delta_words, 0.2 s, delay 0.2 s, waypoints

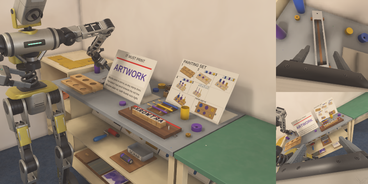R -511 438 1256, 76 38 52, 49 18 -85, 110. L -248 687 2205, 45 78 43, 69 0 -72, 80. Base. Camera 1579, 0 37 93, 100 0 0

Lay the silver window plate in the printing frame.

R right 0 L right 47 down 2 away 75 tipaway 2 ccw 13 tipright 1 B501500500
